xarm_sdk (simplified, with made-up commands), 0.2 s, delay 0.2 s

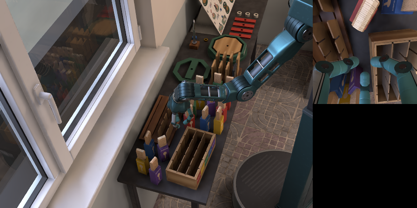R 317 443 140, -7 5 -100, -98 17 8, 26, tips 0 -21 152, 18 11 152, -19 11 153. Base. Camera -586 1179 1527, 56 -39 -73, -64 -76 -9
arm.set_servo_cartesian([317.1, 442.9, 140.1, 175.4, 2.0, -100.1])
arm.set_gripper_position(150)
arm.move_thumb(0.0, -21.5, 152.2)
arm.move_index(18.2, 10.5, 152.1)
arm.move_middle(-18.6, 10.7, 152.5)
base.move(0.0, 0.0, 0.0)

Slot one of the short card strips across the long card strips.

arm.set_servo_cartesian([401.5, 419.9, 122.5, 177.8, -2.7, -117.9])
arm.move_thumb(0.0, -21.3, 152.1)
arm.move_index(18.2, 10.7, 152.0)
arm.move_middle(-18.1, 10.7, 152.5)
